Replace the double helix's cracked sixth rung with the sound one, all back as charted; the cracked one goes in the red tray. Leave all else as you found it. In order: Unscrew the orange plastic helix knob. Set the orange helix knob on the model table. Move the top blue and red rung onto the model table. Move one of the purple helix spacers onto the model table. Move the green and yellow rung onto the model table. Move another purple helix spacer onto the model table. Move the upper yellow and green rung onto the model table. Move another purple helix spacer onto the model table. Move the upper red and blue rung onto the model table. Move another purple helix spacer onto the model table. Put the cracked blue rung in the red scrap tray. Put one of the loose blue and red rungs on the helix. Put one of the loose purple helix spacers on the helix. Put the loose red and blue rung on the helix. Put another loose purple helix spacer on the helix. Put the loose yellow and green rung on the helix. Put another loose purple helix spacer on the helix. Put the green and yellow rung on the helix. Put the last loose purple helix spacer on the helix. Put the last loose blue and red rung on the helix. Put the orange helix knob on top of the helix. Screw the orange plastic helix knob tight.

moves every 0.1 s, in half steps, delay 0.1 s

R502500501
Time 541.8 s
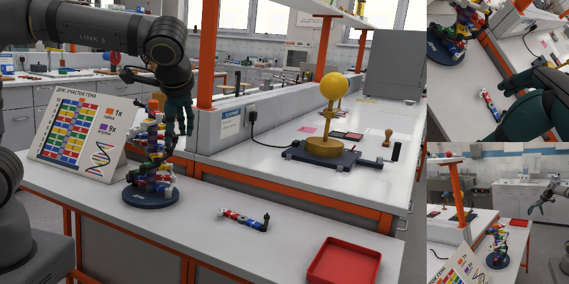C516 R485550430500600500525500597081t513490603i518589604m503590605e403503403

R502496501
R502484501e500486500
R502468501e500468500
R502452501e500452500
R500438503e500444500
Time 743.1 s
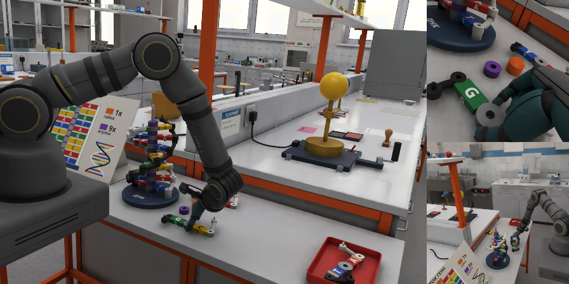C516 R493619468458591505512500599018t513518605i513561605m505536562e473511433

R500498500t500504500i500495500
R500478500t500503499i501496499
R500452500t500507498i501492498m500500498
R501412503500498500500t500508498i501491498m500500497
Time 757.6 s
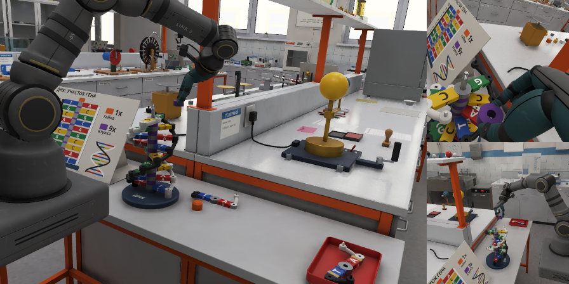C516 R477542501459591492482501598012t513522604i513556605m505537553e439482441

R428498564
R454500539502502501500
hold
R492500508
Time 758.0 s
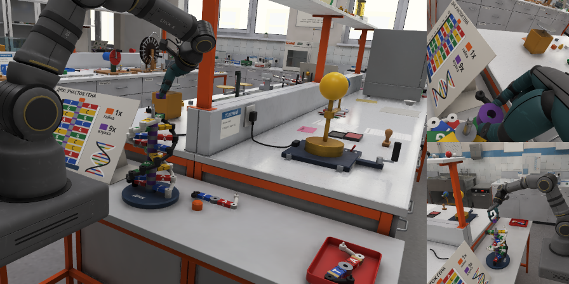C516 R464541512458591492482500598012t513522604i513556605m505538553e434480441

hold
hold
hold
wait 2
R489508491
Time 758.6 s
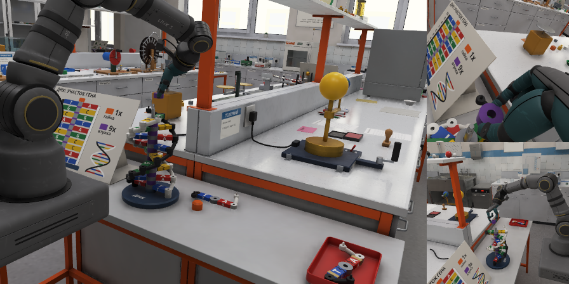C516 R463541513458590493483500598012t513522604i513556605m505538553e433480441

R481516483
R479520482
R486524487
R494526493
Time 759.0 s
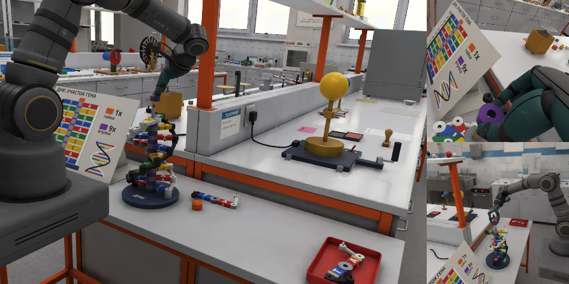C516 R461543511458590493483500599012t513522604i513556605m505538553e432479440

R497532497
R500540500
R500548500
R500548500
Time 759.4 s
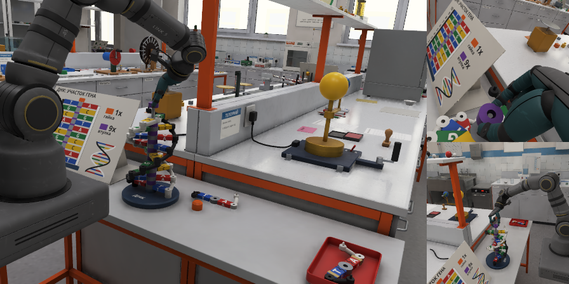C516 R460549510458590493483500598012t513522604i513556605m505538553e432479440

R503542499t502512497i502488497
R503528499t501504499i501496499
R502516501t500499500i500501500
Rt500499500
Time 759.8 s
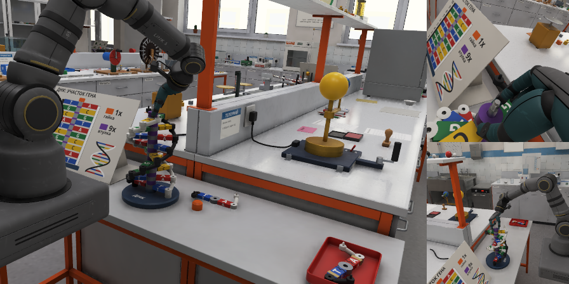C516 R460555510458590493483500598013t513521604i513557606m505538553e434480442

R500500500t500498500i500501500
R500480500t500498500i500502500
R500456500t500494500i500506500m500500501
R500426500t500494500i500506500m500499505
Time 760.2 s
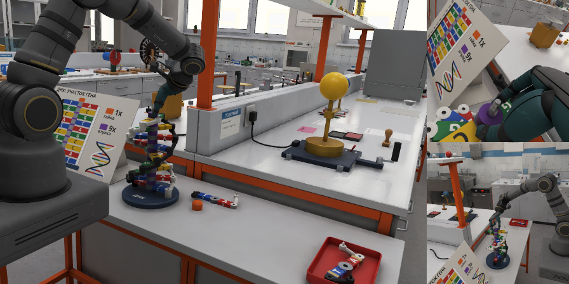C516 R460554510458590493483500598017t513519604i513559606m505538553e434480442

R503406499t500498500i500502500m500498506
R513406499t500497500i500503500m500499506
R530422500m500500505
R561460501
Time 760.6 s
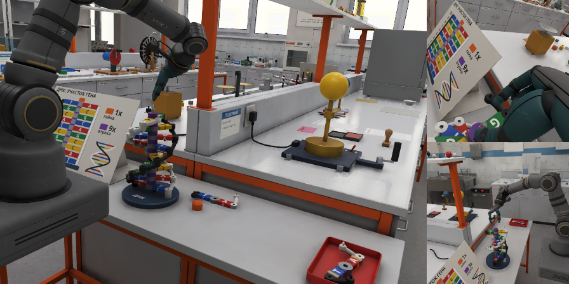C516 R461541510458591493483500598023t513515604i513564606m505536559e432478439

R591500503499498502500e550536546
R619538503m500500501
R633566502500498500500m500500501
R628596498500498500500
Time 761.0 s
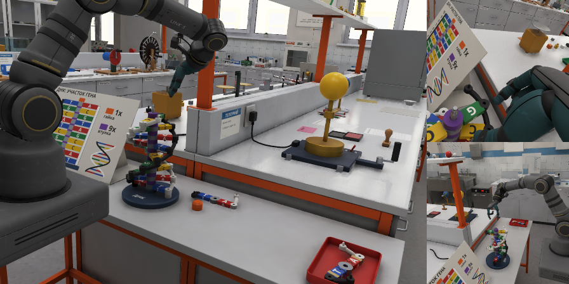C516 R475540511458590492482500598025t513513604i513565606m505536562e438483444

R612620493
R591640488501498498500
R572654486
R561660486501504498500
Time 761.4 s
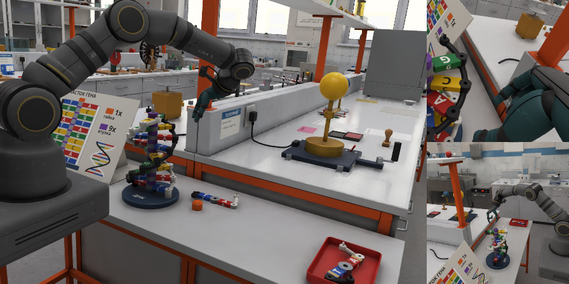C516 R492559510458590491481500598025t513513604i513565606m505536562e452496452

R559662489501510498500
R562660493501520498500
R568656495501528498500
R571648497501536498500
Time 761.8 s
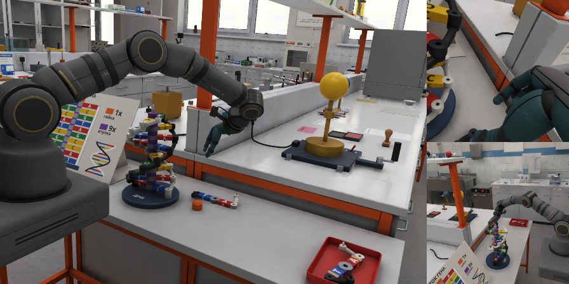C516 R502584509458590494486500599025t513513604i513565606m505536562e462511454

R570634500501540498500
R560608503501538498500
R547580503501530498500
R530548502501520498500
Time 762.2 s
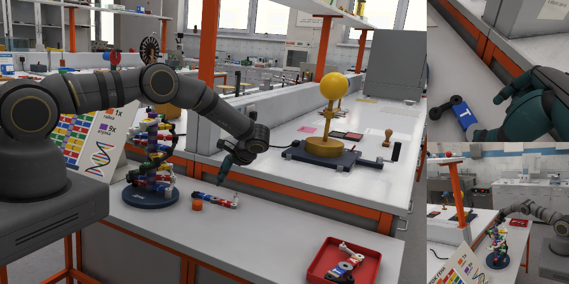C516 R512604509457590502506500600025t513513604i513565606m505536562e469527453

hold
hold
hold
hold
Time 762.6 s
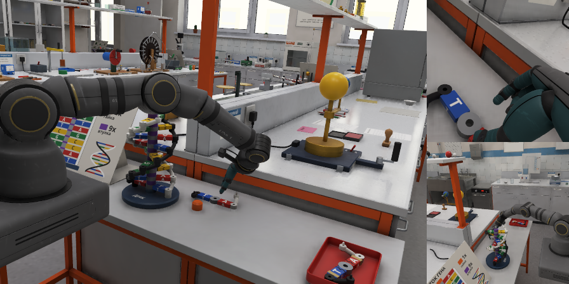C516 R515609509458591505512500599025t513513604i513565606m505536562e471532452

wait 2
R488512501e495500511
R479526502
R473540501
R475542502
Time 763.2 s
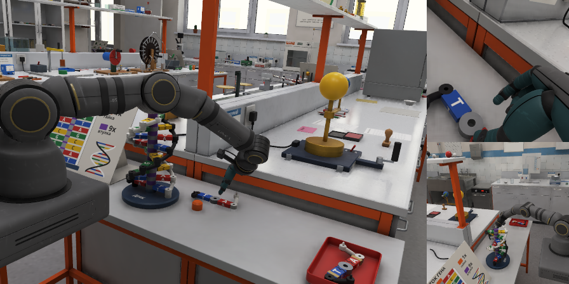C516 R514610510458591505512500599025t513513604i513565606m505536562e470532453

R482542501
R488536501t500503500i500497500
R495526502500498500500t500505500i500494500
R497516501t500505500
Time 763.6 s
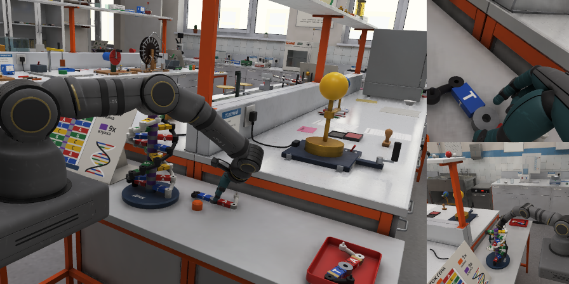C516 R510617510458591505512500599025t513513604i513565606m505536562e470534454

Rt500505500i500494500
Rt500504500i500494500
Rt500504500i500494500
R500498500t500502499i500497499
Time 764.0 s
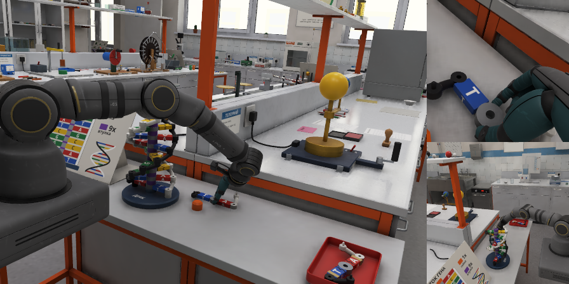C516 R510619510458591505511500599017t513518605i513559606m505536562e470536454

R500480500t501506499i501493498m500500499
R501456498t501511497i502489496m500500497
R500418500500502500500t501513497i502488496
R500384500500504500500t501513497i501488497m500500497
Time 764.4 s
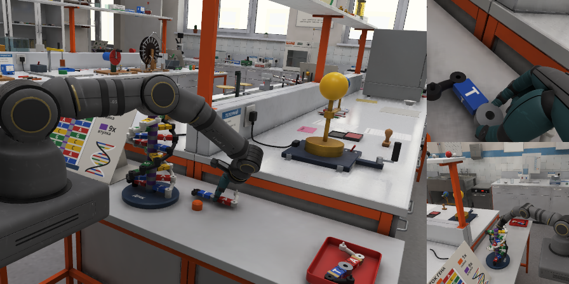C516 R510615510458591505511500599015t513519604i513556605m505537561e470534454

R497356497500512500500m500500497
R496340494499520502500e456370491
R491332490499534502500m500500497e438360486
R490330489499542502500e424360479
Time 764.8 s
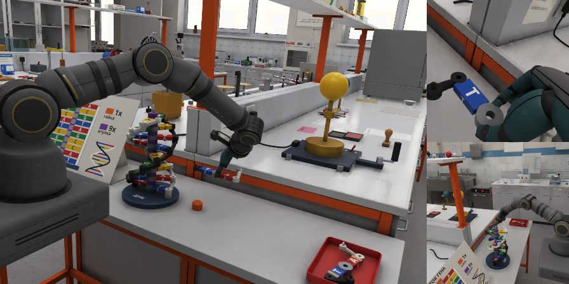C516 R510594510459591508519500598015t513519604i513557605m505537557e466517453

R485330485500546500500e415368469
R481330483500544500500m500500498
R472332483499540502500
R458338486499538502500
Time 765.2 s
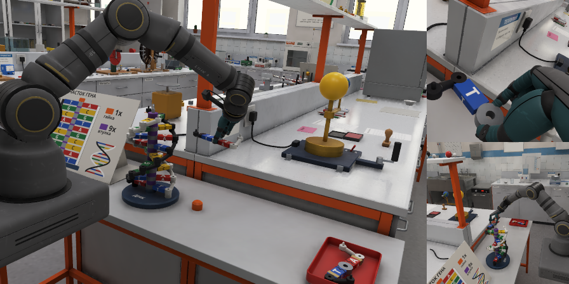C516 R508567508462591517542500591015t513520604i513557605m505537555e453495449

R431360489499536502500m500501498
R401386496500534500500
R370424501500530500500
R350456508500524500500
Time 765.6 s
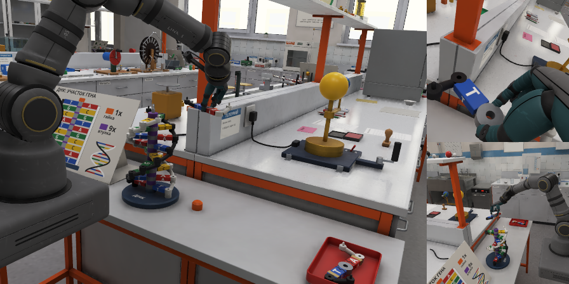C516 R497546507466591525559500581015t513520604i512557605m505538553e436480440

R345478510499520502500
R353490511499516502500
R380494510500512500500
R409496508500508500500
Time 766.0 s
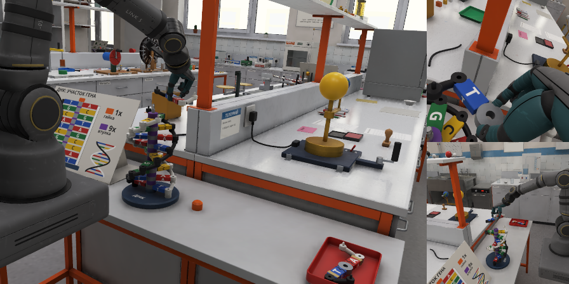C516 R473542508469591528568500573015t513520604i512557605m505538553e421473423

R446496504500506500500
hold
hold
R499500502
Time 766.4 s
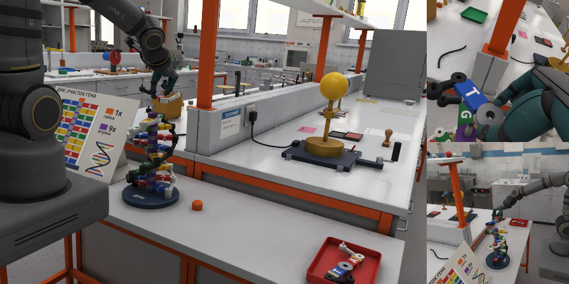C516 R464541509470591530571500571015t513520604i512557605m505538553e417473416

hold
hold
hold
R489506504501498503500
R480512506503498503500
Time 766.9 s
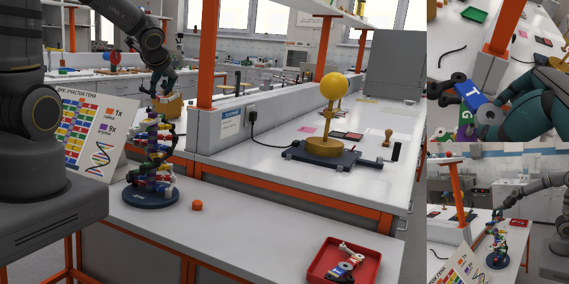C516 R464541509470591530571500571015t513520604i512557605m505538553e417473416

R477518507
R484520506502498501500
R491520505
R497522503
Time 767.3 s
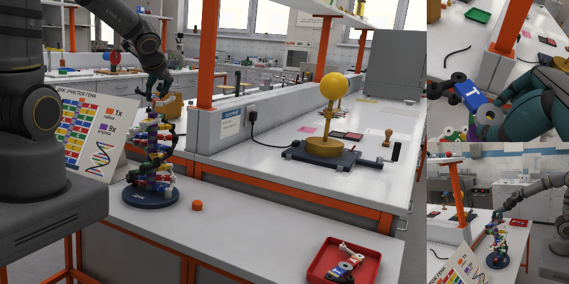C516 R461544510469590530570500572015t513520604i512557605m505538553e417473416

R500526500t500512498
R500528500
R503522499
hold
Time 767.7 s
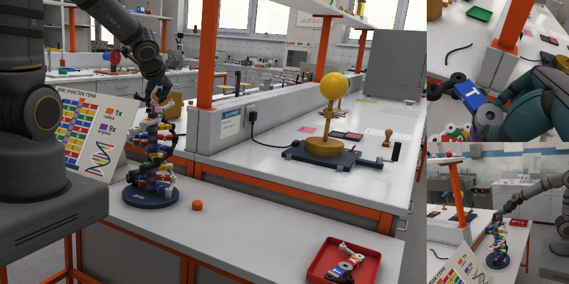C516 R460548510469590530569500572015t512519605i512557605m505538553e417473418

hold
hold
hold
hold
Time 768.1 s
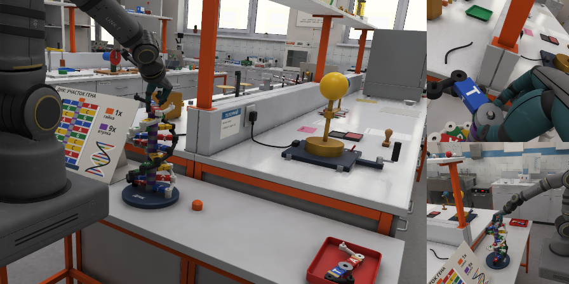C516 R460549510469590530570500572015t512520605i512557605m505538553e418473418

hold
R499504502493502497500
R498508504487502494500
R498514504487502494500
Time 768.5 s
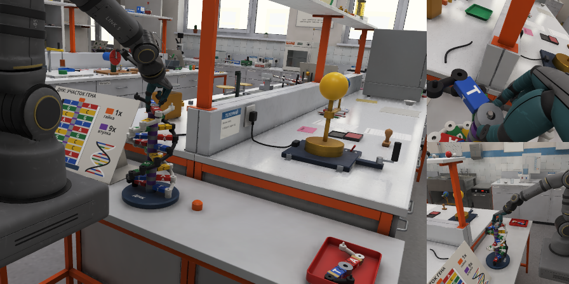C516 R460549510469591529570501572015t512520605i513557605m505538553e418473418

R501514503t500509498i501491498
R502512501t500503499i500497499
R502508501t500499500i500501500
Rt500499500i500501500
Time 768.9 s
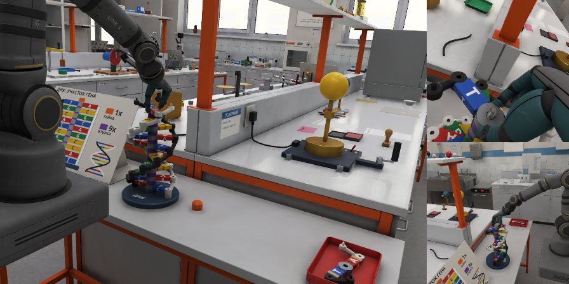C516 R460552510472593525570502571016t512519604i512557605m505538553e418473420

R502498501t500498500i500502500
R502480501t500498500i500502500
R502456501t500494500i500506500m500500501
R503428499t501495500i501506500m500499505
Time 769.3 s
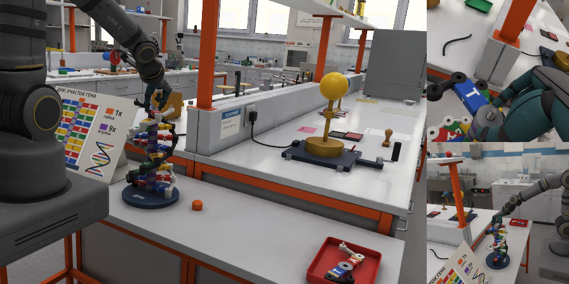C516 R460551510471593525570503571019t512517605i512560605m505538553e418473420

R507408499m500500505
R523410493t501499500m500500505
R548426486498500499500i500501500m500500505
R584458474496500498500
